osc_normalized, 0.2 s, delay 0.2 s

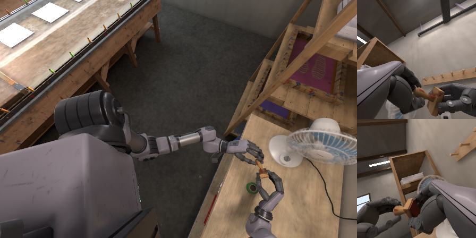R 548 -25 259, 21 96 -21, 84 -6 55, 27, tips 15 25 124, 22 66 126, 5 67 125, -12 59 122, -31 61 110. L 538 35 276, 62 -77 -17, -42 -14 -90, 22, tips 15 -26 125, 22 -62 126, 5 -62 125, -11 -55 122, -30 -57 109. Base. Camera 177 57 922, 12 39 -91, 96 -28 0

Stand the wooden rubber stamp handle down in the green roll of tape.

[0.000, 0.000, 0.000, 0.000, 0.000, 0.000, 0.75, 0.000, 0.000, 0.000, 0.000, 0.000, 0.000, 0.000, 0.000, 0.000, 0.000, 0.000, 0.000, 0.000, 0.000, 0.000, 0.000, 0.000, 0.000, 0.000, 0.000, 0.000, 0.86, 0.000, 0.000, 0.000, 0.000, 0.000, 0.000, 0.000, 0.000, 0.000, 0.000, 0.000, 0.000, 0.000, 0.000, 0.000, -0.004, 0.001, 0.001]
